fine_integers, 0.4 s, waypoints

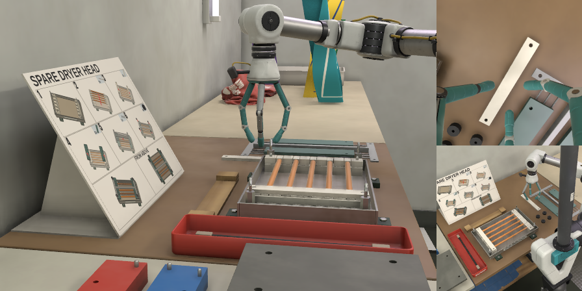R 588 -266 31, 0 1 -100, 3 -100 -1, 54, tips 0 -34 199, 29 17 199, -29 17 199. Camera 368 1149 325, 22 -95 -21, -97 -23 0
58761,-26566,3087,-31334,-500,25,5438,0,-3383,19914,2901,1695,19927,-2873,1694,19918

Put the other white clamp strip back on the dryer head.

58718,-26492,-1194,-31381,-507,-38,5417,0,-3436,19913,2884,1696,19931,-2863,1685,19922
